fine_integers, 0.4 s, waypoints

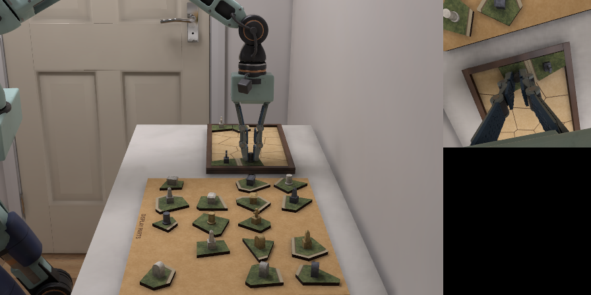R 626 4 43, -2 -11 -99, -99 15 0, 12. Base. Camera 331 -1270 553, 16 92 -36, 99 -17 1
62582,422,4329,19869,-23194,1036,1161,0,0,0

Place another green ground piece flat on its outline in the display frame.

62581,417,4334,19765,-23276,1029,2661,-7,-22,0
